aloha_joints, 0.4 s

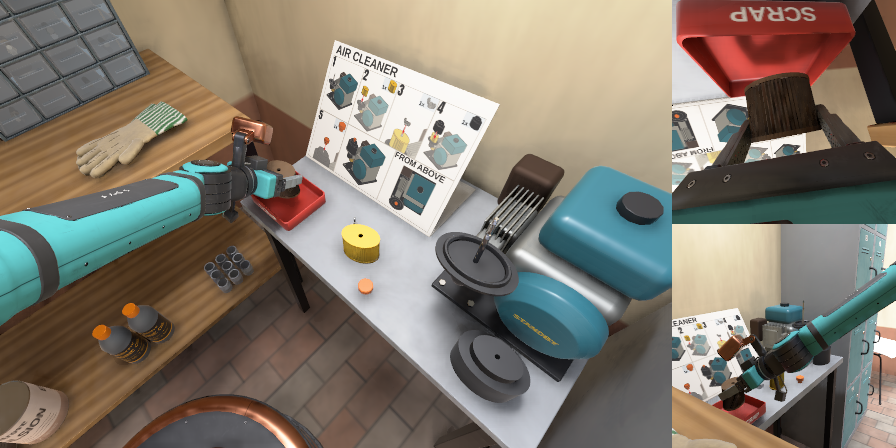R joints -27 -2 128 -84 17 96, 682 243 820, 81 9 -59, -11 99 0, 83. Camera 336 -225 1363, 44 40 -80, 59 -81 -8
[-0.468, -0.042, 2.235, -1.464, 0.292, 1.672, 0.75]

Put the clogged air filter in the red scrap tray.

[-0.468, -0.037, 2.240, -1.492, 0.286, 1.699, 0.65]
